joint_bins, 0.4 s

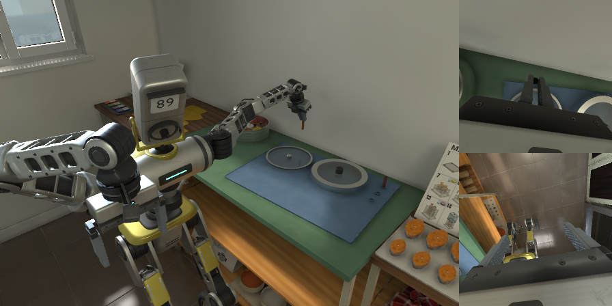R joints -22 140 50 87 -44 104 -145, 386 -254 1202, 0 0 -100, 0 -100 0, 110. L joints 91 123 -72 47 -109 78 12, -56 852 988, 0 44 -90, 100 0 0, 11. Torso joints 358. Base. Camera 851 -394 1641, -67 56 -49, 65 76 -4

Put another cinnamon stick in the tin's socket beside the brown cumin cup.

128 128 128 128 128 128 128 255 133 129 122 120 129 121 122 15 128 128 128 128
